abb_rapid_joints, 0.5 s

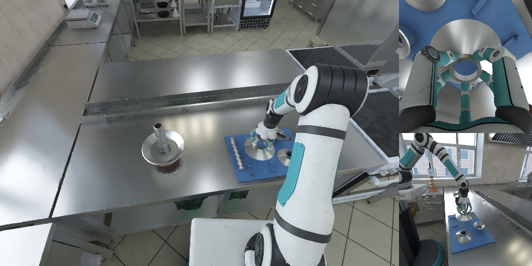R joints 13 41 101 0 38 -103, 589 -118 963, 0 0 -100, -1 100 0, 52, tips 0 -34 146, 33 -11 146, 20 28 147, -20 27 146, -33 -11 146. Torso joints 803. Base. Camera 19 188 1744, 63 2 -78, 3 -100 0
MoveAbsJ [12.7,40.9,101.2,0.1,37.7,-103.2], vmax, fine, tool0;
g_MoveTo 52.3;
Set_thumb [0.0,-34.0,146.3];
Set_index [32.8,-10.9,146.2];
Set_middle [20.1,28.3,146.6];
Set_ring [-20.0,27.2,146.4];
Set_little [-32.8,-10.6,146.4];
Set_torso [803.3];
Set_base [0.0,0.0,0.0];

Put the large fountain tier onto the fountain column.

MoveAbsJ [4.2,33.8,105.5,0.1,40.5,-94.8], vmax, fine, tool0;
g_MoveTo 37.4;
Set_thumb [0.0,-18.4,139.6];
Set_index [12.7,-3.2,137.2];
Set_middle [7.2,9.3,136.7];
Set_ring [-7.6,10.0,136.7];
Set_little [-11.1,-4.5,136.7];
Set_base [-0.2,-0.2,0.0];
